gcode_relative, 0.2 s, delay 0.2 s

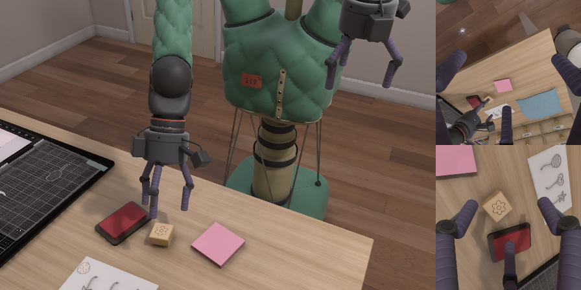R 763 22 82, 48 14 -87, 83 24 50, 78. L 503 280 291, 0 0 -100, 0 100 0, 102. Camera 1169 355 628, -70 -37 -61, -46 89 0

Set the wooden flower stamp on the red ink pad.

T1 G91 G1 X6.9 Y0.5 Z-15.9 A0.4 B0.3 C-0.5 S77.9
